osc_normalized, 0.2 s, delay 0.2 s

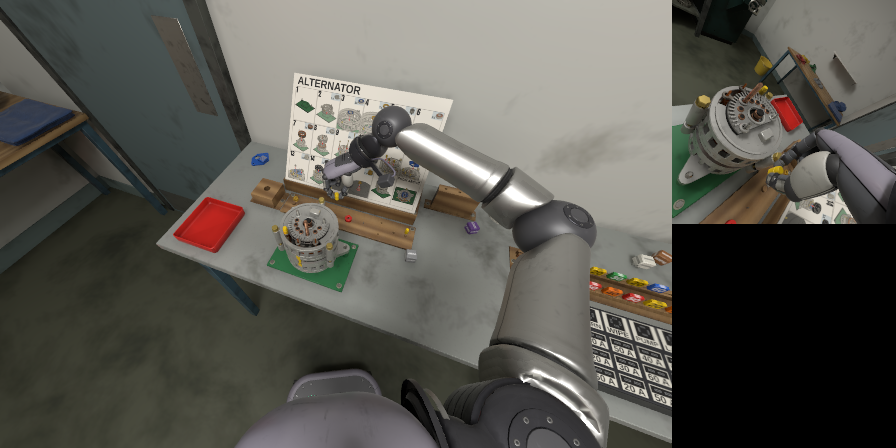R 514 -49 185, 0 0 -100, 19 98 0, 1, tips 13 30 104, 13 49 105, 5 38 52, -9 36 48. Base. Head -6 54. Camera 124 -9 614, 58 -6 -81, -10 -100 0

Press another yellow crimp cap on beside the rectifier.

[-0.223, 0.129, 0.086, 0.000, 0.000, 0.000, 1.00, 0.000, 0.000, 0.000, 0.000, 0.000, 0.000, 0.000, 0.000, 0.000, 0.000, 0.000, 0.000, 0.000, 0.000, 0.000, 0.000, 0.000]
